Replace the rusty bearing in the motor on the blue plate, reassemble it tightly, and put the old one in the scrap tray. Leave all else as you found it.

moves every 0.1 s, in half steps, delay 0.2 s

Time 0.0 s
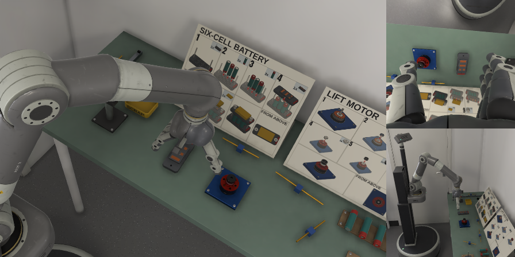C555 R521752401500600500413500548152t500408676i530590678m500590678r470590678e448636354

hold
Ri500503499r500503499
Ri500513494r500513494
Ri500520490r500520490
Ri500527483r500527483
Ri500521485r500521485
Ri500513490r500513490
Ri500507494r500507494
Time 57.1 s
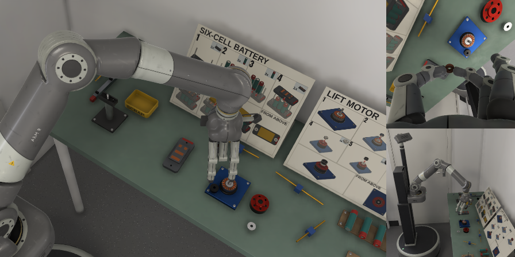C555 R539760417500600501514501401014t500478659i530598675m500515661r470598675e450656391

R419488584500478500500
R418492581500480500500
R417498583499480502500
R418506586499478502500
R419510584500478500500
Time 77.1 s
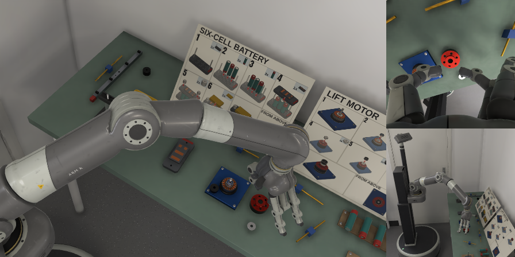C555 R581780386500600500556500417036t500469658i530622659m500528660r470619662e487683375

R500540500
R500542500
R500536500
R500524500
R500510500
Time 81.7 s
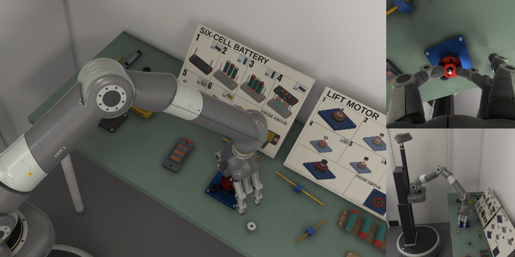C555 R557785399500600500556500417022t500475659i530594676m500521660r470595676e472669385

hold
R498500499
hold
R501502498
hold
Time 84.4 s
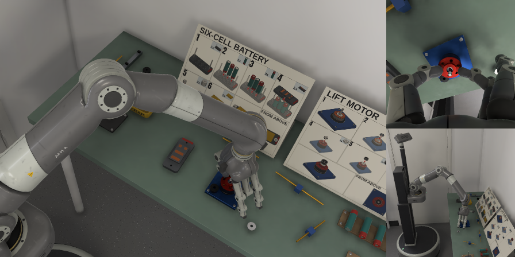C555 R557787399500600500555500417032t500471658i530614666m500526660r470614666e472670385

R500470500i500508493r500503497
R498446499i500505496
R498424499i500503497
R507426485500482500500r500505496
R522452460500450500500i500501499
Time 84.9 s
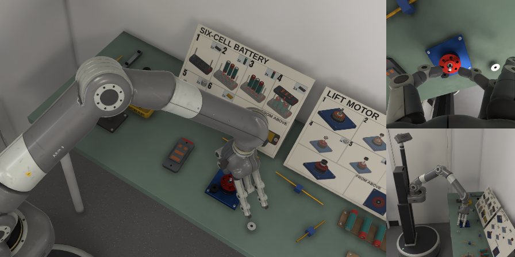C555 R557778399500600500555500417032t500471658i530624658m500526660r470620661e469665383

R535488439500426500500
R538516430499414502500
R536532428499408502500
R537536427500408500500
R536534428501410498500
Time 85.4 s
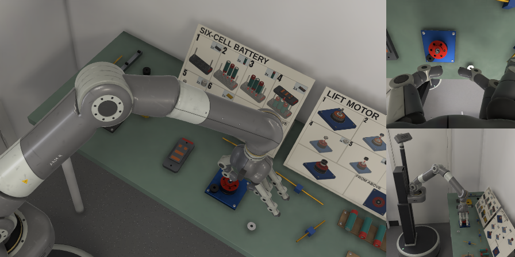C555 R564773385500600500593500463032t500471658i530625657m500526660r470625657e477664370

R533534434501418498500
R529532448500434500500
R517534468500460500500
R507530485501482498500
R500514496
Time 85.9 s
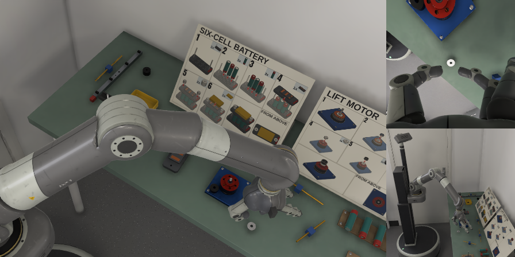C555 R573782368499600500593501536032t500471658i530625657m500526660r470625657e486669358

R500502500498500499500
hold
hold
R501514498
R501528498
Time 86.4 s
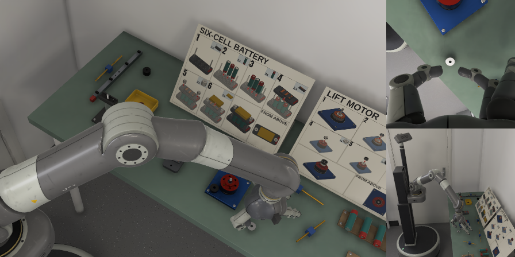C555 R573785367500600500592500540032t500471658i530625657m500526660r470625657e487670358

R502538501
R501538503
R500532500
R500520500
R500508500
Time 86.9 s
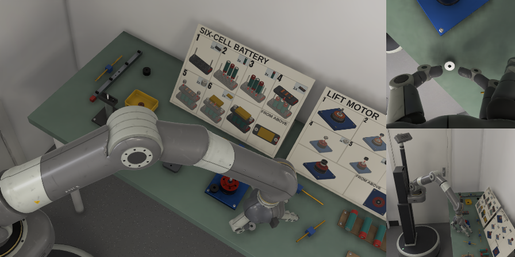C555 R574794367500600500592500540032t500471658i530625657m500526660r470625657e489675358

hold
R498500499
hold
R500500500t500504500m500496500
Rt500512500m500488500
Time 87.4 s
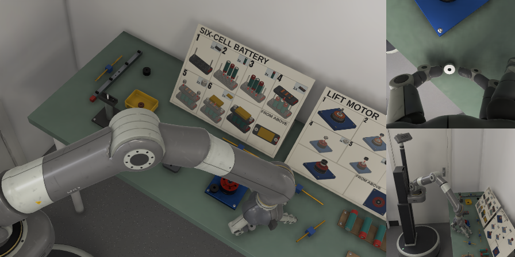C555 R574795367500600500592500540032t500471658i530625657m500526660r470625657e490675358

Rm500488500
Rt500510500m500495500
Rt500498499m500497498r500499500
Rt500499497i500496503m500494496r500497503
R500502500i500494505r500493506
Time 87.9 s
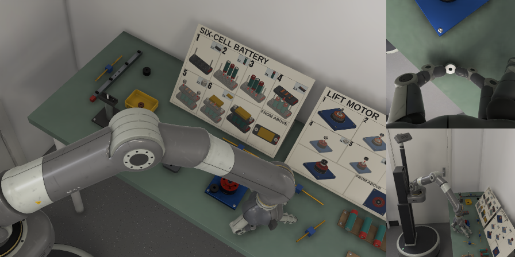C555 R574795367500600500592500540017t500479659i530625657m500520661r470625657e490675358

R500492500t500502498i500493506m500494498r500493506
R500480500t500504498i500493505m500494498r500495504
R499460502i500492506m500494498r500499500
R496444507t500505498i500493505m500493497r500501499
R485434528t500506498i500492505m500492497r500501499
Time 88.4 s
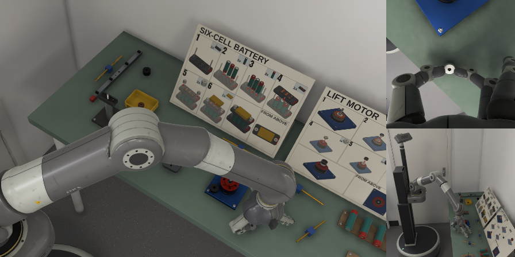C555 R574792367500600500592500540018t500476658i530615664m500517660r470614666e488673358

R470434554i500493504m500491496r500501499
R459440576t500507497i500493504m500490495r500501499
R454448587i500493504m500489495r500501499
R452454590t500508496i500493504m500488494r500501499
R454460587i500494503m500487494
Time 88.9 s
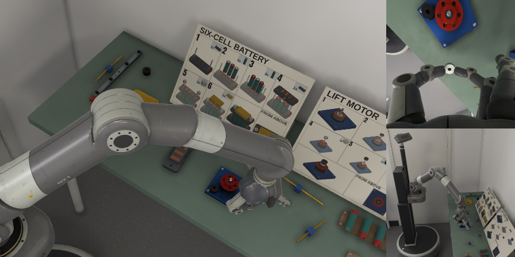C555 R567775381501600500592499540017t500477658i530605671m500517660r470608670e478662364

R465492570i500495503r500502498
R476528547
R488542523
R496534507i500498501r500505497
R498518499
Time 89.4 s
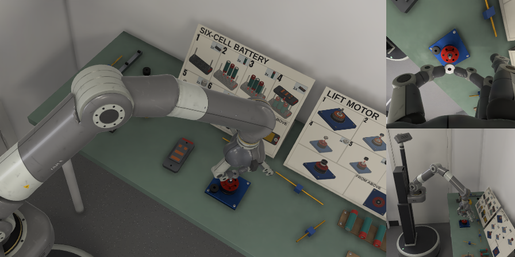C555 R558773399500600500592500540017t500477658i530597676m500517661r470603673e474661371

R501506498
hold
hold
R500502500
R500506500
R500510500
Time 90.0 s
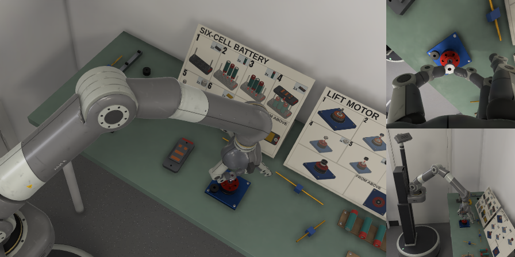C555 R557777399500600500592500540017t500477658i530596676m500517661r470608670e474662372

R500508500
R500506500
hold
hold
hold
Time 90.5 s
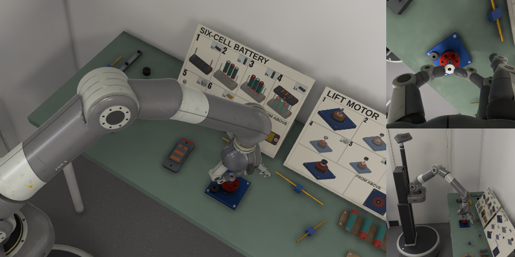C555 R557779399500600500592500540017t500477658i530596676m500517661r470608670e475663372

hold
R498500499
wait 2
R501500498
hold
R503500499
R502500501
hold
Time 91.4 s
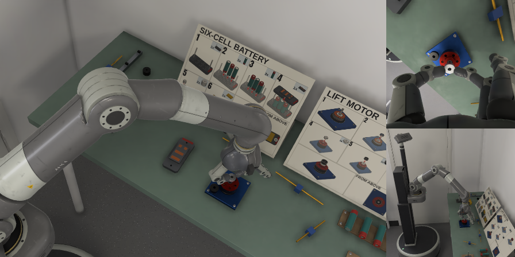C555 R557779399500600500592500540017t500477658i530596676m500517661r470608670e475663372

R499500502
hold
hold
R498502499
R498504499
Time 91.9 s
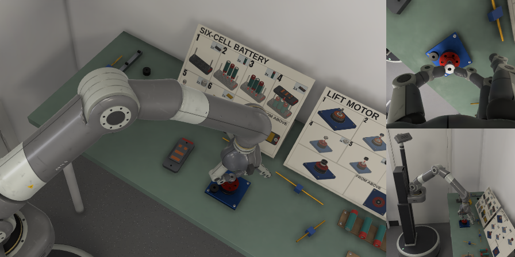C555 R557779399500600500592500540017t500477658i530596676m500517661r470608670e475663372

R500504500
hold
hold
hold
R500510500
R500522500
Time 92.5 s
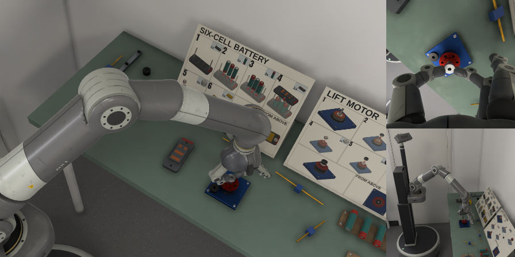C555 R557780399500600500592500540017t500477658i530596676m500517661r470608670e475663372

R500522500
R500514500
R498508499
hold
hold
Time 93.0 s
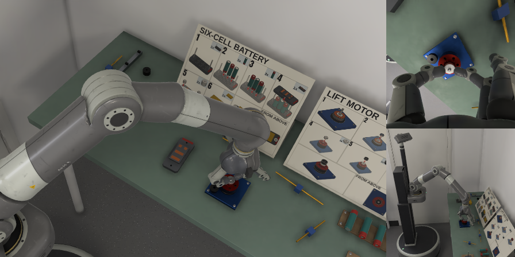C555 R557784399500600500592500540017t500477658i530596676m500517661r470608670e477665373

Rt500506497i500499500m500490495
Rt500502499m500497499
Rt500499500i500501500m500501500
Rt500498500i500501500m500502500
Rt500496500m500504500
Rt500495500m500505500
R500500500t500495500i500514492m500509500r500508494
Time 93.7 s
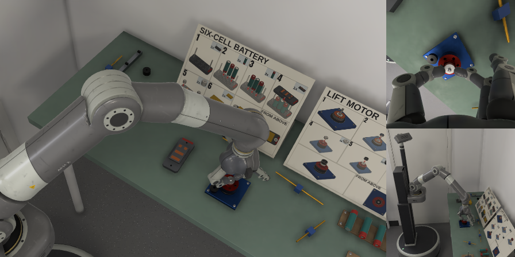C555 R557784399500600500592500540019t500476658i530596676m500518661r470608670e477665373

Rt500497500i500517490m500506500r500511492
Rt500499500i500516490r500508494
Ri500516489r500505496
R500496500i500512490r500505496
R500480500i500509493r500505496
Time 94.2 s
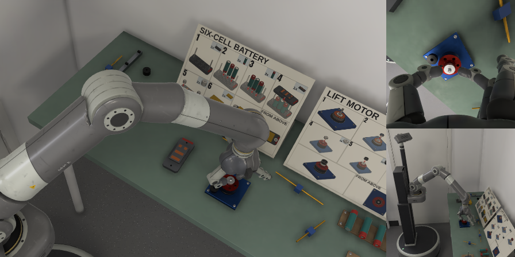C555 R557785399500600500592500540032t500471658i530613666m500526661r470616665e477665373

R500462500500498500500r500505496
R496442500500486500500r500505495
R490434497500468500500r500505495
R483456494500442500500
R474486493500418500500
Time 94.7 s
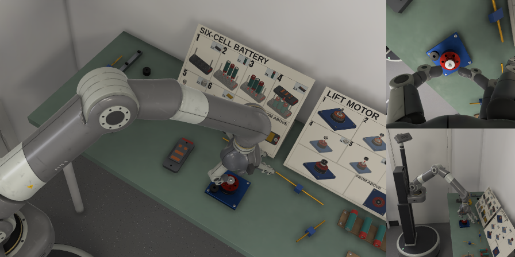C555 R557775399500600500588500547032t500471658i530624657m500526661r470620661e473659370

R474502493499408502500
R472502492499406502500i500501499
R473502491500406500500
R475506492500412500500
R478524494500428500500
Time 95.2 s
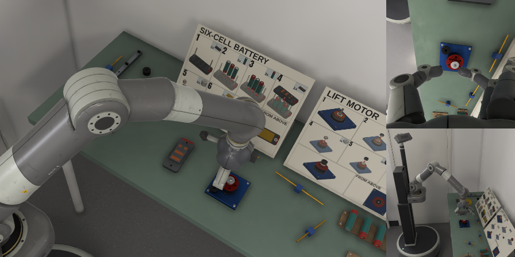C555 R549772397500600500517500598032t500471658i530624658m500526661r470620661e471653361

R483544497500446500500
R491548499500472500500
R498540499500492500500
R500520500
R500506500
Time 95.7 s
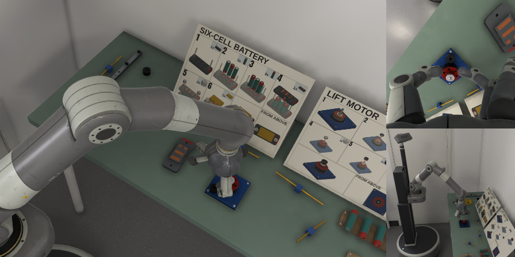C555 R545781396500600500475500597032t500471658i530624658m500526661r470620661e474655359

hold
hold
R499514502
R497528501
R499538502
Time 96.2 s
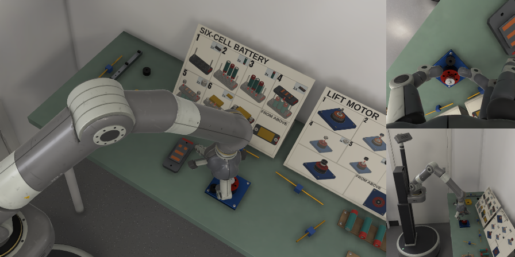C555 R546782396500600501475500597032t500471658i530624658m500526661r470620661e474656359

R500540500
R500532500
R500520500500500500500
R500510500
hold
